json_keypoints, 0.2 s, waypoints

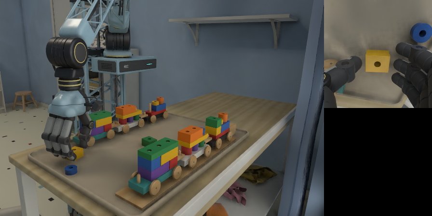R 491 -638 45, 0 -1 -100, 18 -98 1, 54, tips 0 -40 176, 30 38 178, 0 38 178, -30 38 178. Base. Camera 1096 -1063 357, -54 80 -26, 82 57 2
{"arm": {"points": [491.1, -636.4, 164.7, 484.5, -601.1, 44.4, 497.5, -674.2, 45.1], "thumb": [0.0, -40.0, 176.1], "index": [30.3, 37.6, 178.2], "middle": [0.0, 37.5, 178.0], "ring": [-30.3, 37.7, 178.2]}, "base": [0.0, 0.0, 0.000]}

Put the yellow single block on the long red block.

{"arm": {"points": [490.2, -636.0, 155.5, 483.6, -600.4, 35.1, 496.7, -674.1, 35.9], "thumb": [0.0, -40.4, 176.4], "index": [30.3, 37.3, 178.2], "middle": [0.0, 37.6, 177.9], "ring": [-30.3, 38.1, 178.1]}}
